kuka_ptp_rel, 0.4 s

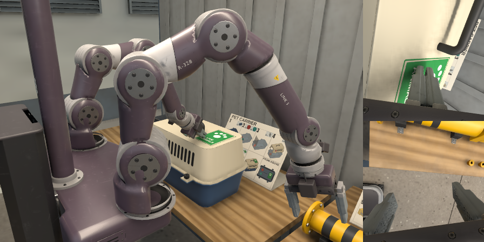R joints 30 1 49 93 -13 18 144, 410 -404 350, 25 -22 -94, 28 -92 29, 94. L joints 0 19 53 84 16 -27 -98, 584 215 308, 75 12 -65, 64 12 76, 4. Torso joints 881. Base. Camera -185 -645 780, 57 75 -33, 80 -60 0

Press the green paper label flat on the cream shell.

R: PTP_REL {A1 -0.14, A2 0.36, A3 -0.05, A4 -0.39, A5 -0.14, A6 0.18, A7 0.24}
L: PTP_REL {A1 -8.22, A2 0.23, A3 -1.38, A4 2.73, A5 11.71, A6 -2.58, A7 -4.64}
L: GRIP(7.4)
